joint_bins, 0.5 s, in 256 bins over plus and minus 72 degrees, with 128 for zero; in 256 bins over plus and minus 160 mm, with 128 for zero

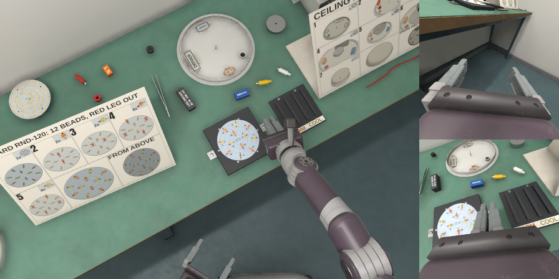R joints -23 16 62 49 114 -4 69, 637 47 857, 75 26 -61, 33 -94 1, 7. L joints 70 46 48 123 -91 -70 143, 289 205 738, 82 -51 -26, -53 -85 2, 94. Torso joints 549. Base. Camera 238 216 2218, 25 0 -97, -2 -100 0

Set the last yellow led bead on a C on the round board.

103 114 158 107 123 99 153 22 128 128 128 128 128 128 128 255 128 128 128 128
